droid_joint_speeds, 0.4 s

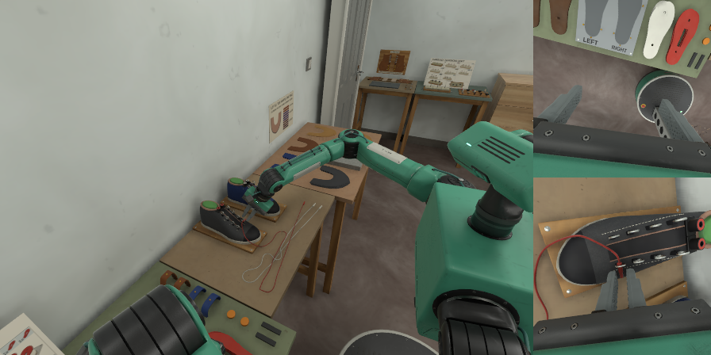R joints 96 33 -103 90 74 -58 -24, 741 -132 88, 48 15 -87, 88 -10 47, 13. L joints 165 70 -139 95 113 -112 19, 456 533 367, 0 0 -100, 0 -100 0, 110. Torso joints 534. Base. Camera 314 599 817, 35 -76 -54, -91 -41 -2

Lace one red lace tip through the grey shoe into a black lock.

[-0.09, 0.07, 0.02, -0.03, 0.07, 0.29, -0.10, 0.88, 0.00, 0.00, 0.00, 0.00, 0.00, 0.00, 0.00, 0.00, 0.000, 0.000, 0.000, 0.000]
